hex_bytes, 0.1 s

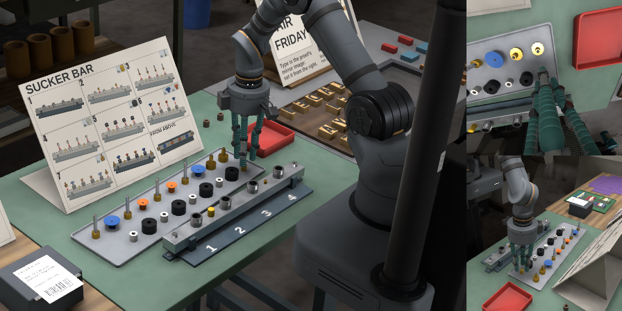R 77 1002 1600, 1 100 -1, 16 1 99, 28. Camera 1046, 3 53 85, 100 -5 0

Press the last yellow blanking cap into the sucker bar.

800801806800800800C70
